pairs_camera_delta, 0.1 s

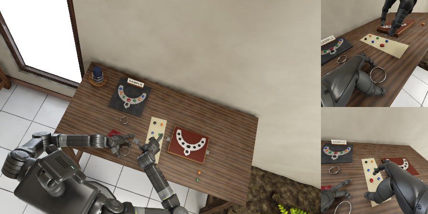R -82 209 1602, -41 12 90, 73 -55 40, 95, tips 20 9 124, 21 84 125, 4 153 102, -10 37 59, -21 38 54. L -219 254 1681, 17 69 71, -65 62 -44, 96, tips 21 -1 125, 22 -92 125, 4 -153 102, -10 -38 59, -21 -37 55. Base. Camera 2462, 14 -45 -88

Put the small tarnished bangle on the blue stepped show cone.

R: position x=+0 y=+0 z=+0 grip=-1 thumb thumb_x=+1 thumb_y=+0 thumb_z=+0 index index_x=+0 index_y=+0 index_z=+0 middle middle_x=+0 middle_y=+0 middle_z=+1 ring ring_x=+0 ring_y=+0 ring_z=+0 little little_x=+0 little_y=+0 little_z=+0 | L: position x=+0 y=+0 z=+0 grip=-7 thumb thumb_x=+0 thumb_y=-21 thumb_z=+0 index index_x=-1 index_y=+15 index_z=+0 middle middle_x=+0 middle_y=+0 middle_z=+0 ring ring_x=+0 ring_y=+0 ring_z=+0 little little_x=+1 little_y=+0 little_z=+0 | base forward=+0 left=+0 turn_left=+0.0
